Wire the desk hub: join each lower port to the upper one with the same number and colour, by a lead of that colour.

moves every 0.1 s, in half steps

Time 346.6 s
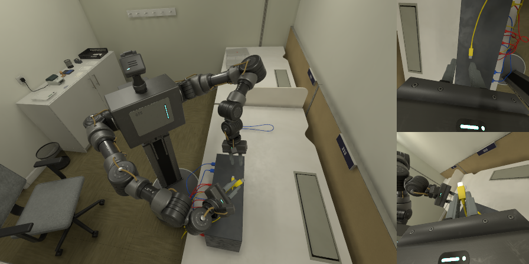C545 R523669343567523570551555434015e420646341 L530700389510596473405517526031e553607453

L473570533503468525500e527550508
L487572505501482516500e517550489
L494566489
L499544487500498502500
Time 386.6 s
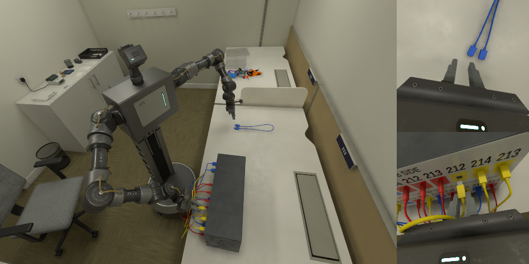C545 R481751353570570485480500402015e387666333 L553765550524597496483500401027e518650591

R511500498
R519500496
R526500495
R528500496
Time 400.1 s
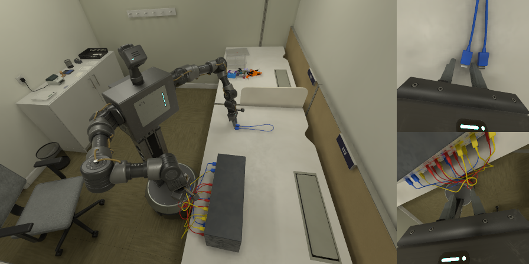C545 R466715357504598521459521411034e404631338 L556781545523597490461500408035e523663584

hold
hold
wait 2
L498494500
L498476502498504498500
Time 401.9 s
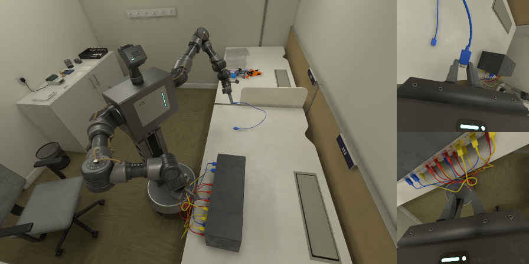C545 R466715357504598521459521411034e404631338 L545717536525577441492441420020e490615603

L480322488449486540500
L483318492450488545500
L486316497451492547500
L490318498455496548500
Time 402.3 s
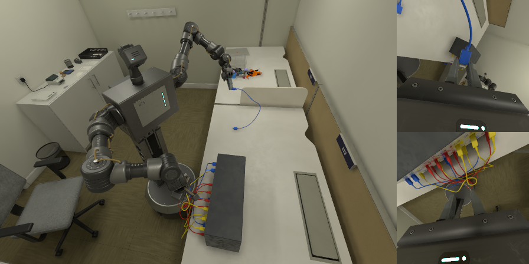C545 R466715357504598521459521411034e404631338 L541679534511556418521418447020e474607605

L492318500457500548500
L493318496461504549500
L491320492463506549500
L491324484467510548500
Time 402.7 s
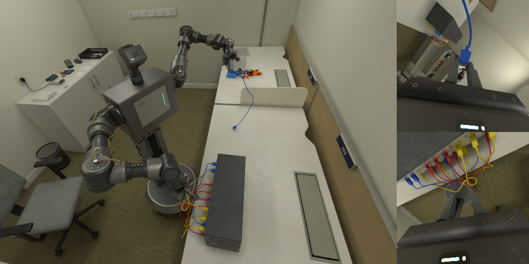C545 R466715357504598521459521411034e404631338 L539649534498538407544417465020e468615610

L487332475474512546500
L483342464481514543500
L475350452487516540500
L468360438494518538500
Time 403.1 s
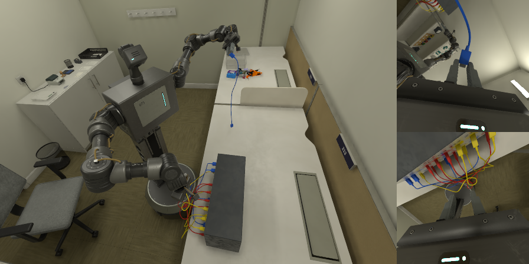C545 R466715357504598521459521411034e404631338 L536614527480519404566430473020e480628611

L461372424498520536500
L455392415499518535500
L452412408497518534500
L449436401493516533500
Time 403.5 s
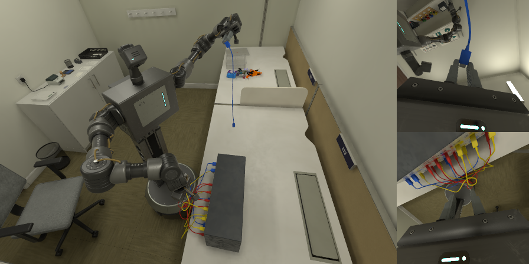C545 R466715357504598521459521411034e404631338 L527593512465513407576447464020e499632604

L449456393487516534500
L447470384482514535500
L446478378480514535500
L441482371483514531500
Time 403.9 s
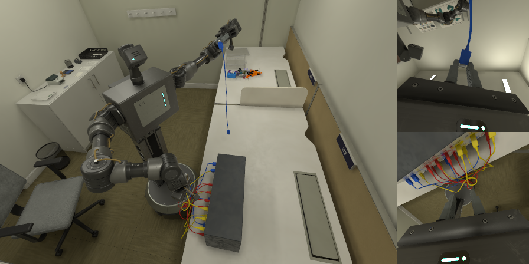C545 R466715357504598521459521411034e404631338 L518587494456499410582459461020e516640593

L438484366488512528500
L434486359493506523500
L432488357496502518500
L427488354502496509500
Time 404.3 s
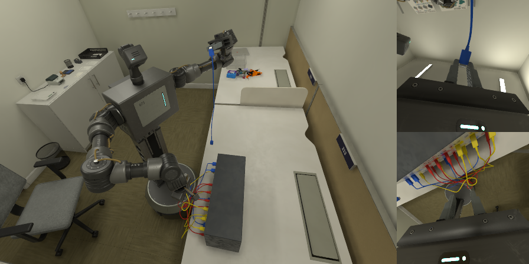C545 R466715357504598521459521411034e404631338 L505585465452484414586472457020e536644570

L425488353507492504500
L429490362513486497500e545424346
L446492370518484494500e523408364
L485492376521482490500
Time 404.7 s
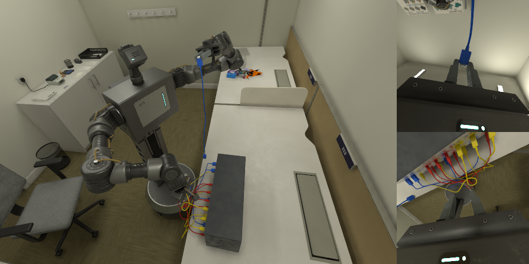C545 R466715357504598521459521411034e404631338 L493583442457489411588474460020e546633540

R502496500503500497500 L529494375523482488500
R511492494506496489500 L571496370527482487500
R521484488513492478500 L589496368532482486500
R526478481518486465500 L573486376534480485500
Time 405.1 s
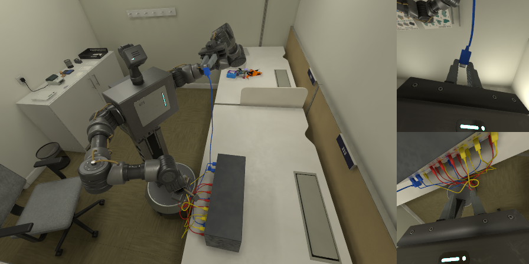C545 R468713356510596525462527411034e401631336 L502582415467510406590473466020e544618520

R529470478520480453500 L545474393533482487500
R530466476520476445500 L515464419533486491500
R527462477516474442500 L502464443529494498500
R527462477513474439500 L504464464525502505500
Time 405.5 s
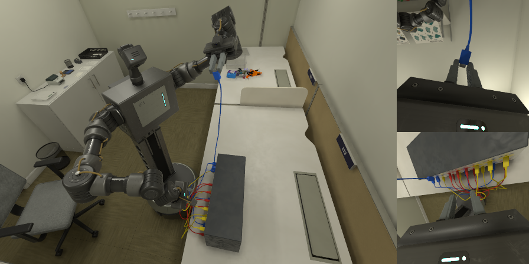C545 R474708352535584540488547412034e388637331 L507576398476531408591475468020e534599505

R527462477507474438500 L513462478520510512500
R525462477503474437500 L517446489515518517500
R522460474501474437500 L515436495508524520500
R516460473499474436500 L510446500500528518500
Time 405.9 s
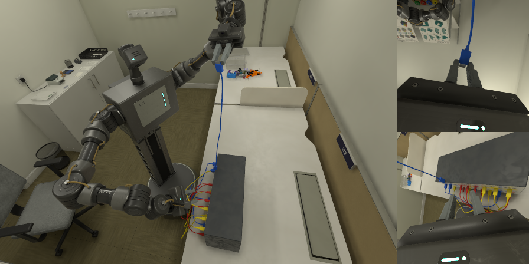C545 R479700347558564551523547415034e376644329 L510567395463538415589488456020e522586496

R512458472495474438500 L507476504492530517500
R512458474491474437500 L509528504484534517500
R516456475489476438500 L516576503476536517500
R516458473489476438500 L521620496468534518500
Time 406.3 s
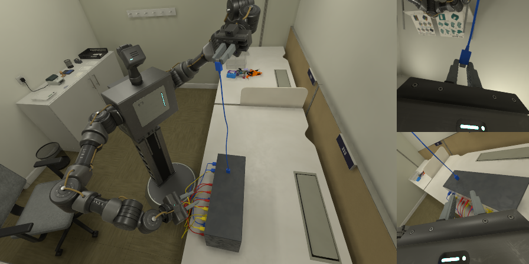C545 R480692342570539560554526420034e372651329 L510570396442526423578493438020e526593492

R514456472489478438500 L517640487464532517500
R506454471487478438500 L500650469460528514500
R500452469487480438500 L483646455460524508500e538686473
R496448471485480435500 L470644440461518502500e511656466
